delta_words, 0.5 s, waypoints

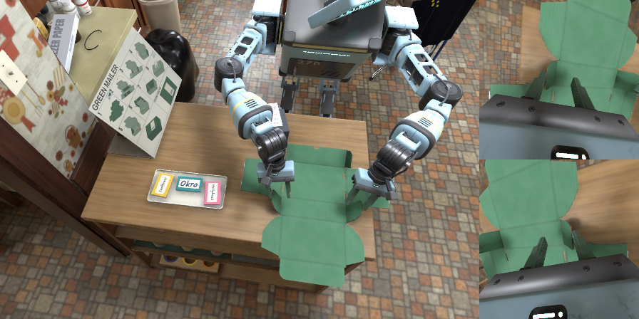R 114 937 430, 17 92 -36, -98 21 6, 49. L 361 937 395, -28 91 -30, -95 -21 22, 49. Base. Camera 1879, -1 86 52, 100 2 0

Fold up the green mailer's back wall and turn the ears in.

R right 61 down 22 near 6 tipnear 2 ccw 4 tipright 10 close 1 L left 59 down 23 away 10 tipaway 1 cw 4 tipleft 10 close 1 B500500500
